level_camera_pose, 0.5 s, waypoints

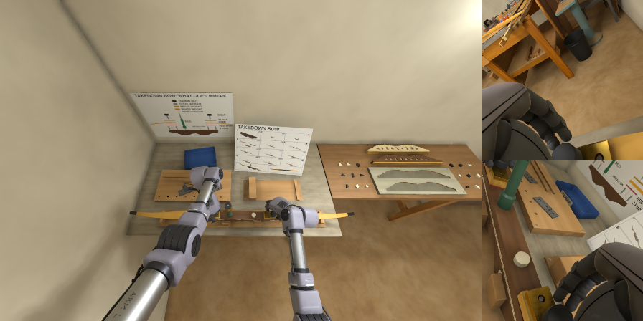R 157 856 233, -1 100 0, -67 0 74, 40, tips 15 18 124, 23 74 125, 5 73 125, -11 40 64, -27 37 58. L -152 856 234, 0 100 0, -33 0 94, 40, tips 15 -19 124, 23 -74 125, 5 -74 125, -11 -40 64, -27 -38 58. Base. Head 0 58. Camera 968, 0 85 53, 100 0 0
R539714308499600500433500574040t500500500i500500500m500500500r500500500l500500500 L462714309500600500467500594040t500500500i500500500m500500500r500500500l500500500 B500500500 E500500

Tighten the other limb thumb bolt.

R539714308501600499400501498040t501501501r500500502l500500501 L462714309500600500407500537039t499500500r500500501l500500501
